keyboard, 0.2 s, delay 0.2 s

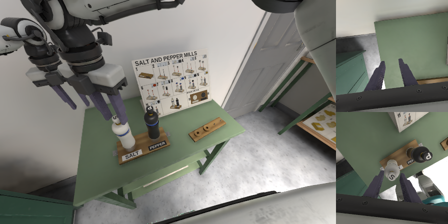R -164 267 230, 0 100 0, 95 0 -30, 47. L -380 328 360, 0 100 0, 91 0 41, 40. Base. Camera 470, 0 72 69, 100 0 0

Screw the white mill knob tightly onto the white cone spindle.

R> d1 r19
